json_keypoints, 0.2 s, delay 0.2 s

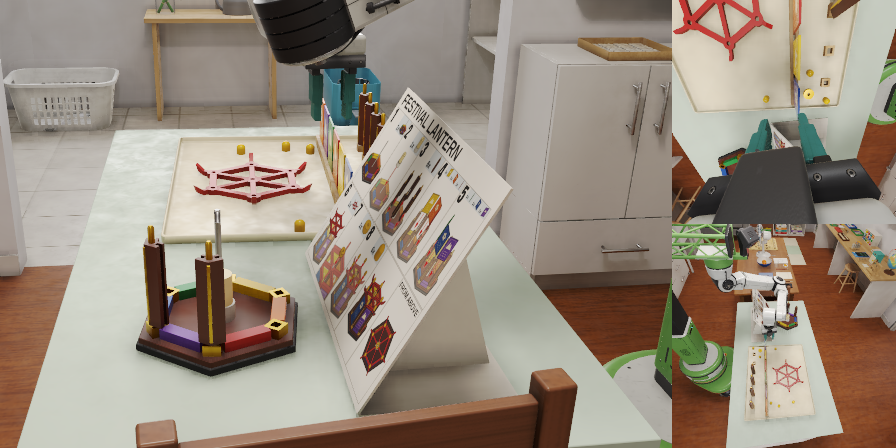R 571 -185 201, 0 0 -100, -99 -10 0, 39. Base. Camera 768 1096 557, -15 -91 -39, -99 15 2
{"arm": {"points": [571.3, -185.6, 321.1, 600.7, -181.9, 201.1, 541.7, -188.1, 201.1]}, "base": [0.0, 0.0, 0.000]}

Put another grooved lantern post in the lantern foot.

{"arm": {"points": [510.7, -267.3, 313.9, 540.4, -265.1, 194.0, 481.1, -267.5, 193.9]}, "base": [0.0, 0.1, 0.000]}
